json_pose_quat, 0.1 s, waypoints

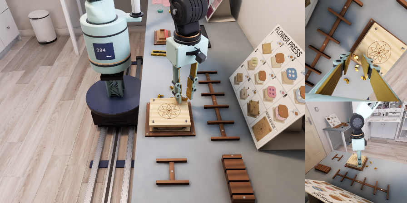R 745 448 74, 0 0 -100, 44 -90 0, 38. Base. Camera 1473 364 674, -75 -4 -65, -2 100 -4
{"arm": {"position": [0.745, 0.448, 0.074], "rotation": [0.001, -0.974, -0.224, 0.001], "gripper": 0.038}, "base": [0.000, 0.000, 0.000]}

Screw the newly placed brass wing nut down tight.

{"arm": {"rotation": [0.001, -0.919, -0.395, 0.001]}}
